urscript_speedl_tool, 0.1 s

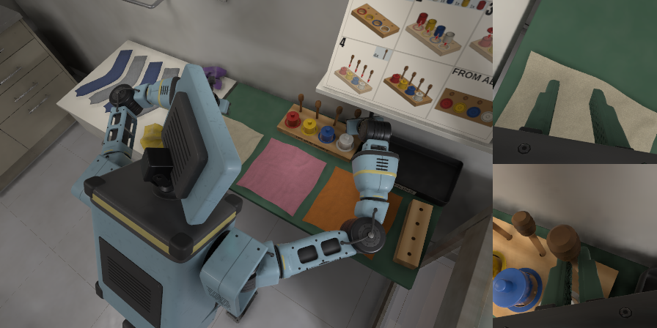R 272 905 682, -2 68 74, 100 0 2, 9. L -229 915 796, 15 90 40, 93 0 -35, 34. Base. Camera 1813, -13 85 50, 99 15 0

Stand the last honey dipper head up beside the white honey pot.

speedl(in_tool([-0.036, 0.001, 0.042, 0.00, 0.00, 0.00]), a=5) # right
rq_move(242) # right
speedl(in_tool([0.000, 0.000, 0.000, 0.00, 0.00, 0.00]), a=5) # left
rq_move(175) # left
set_base([0.000, 0.000, 0.00])
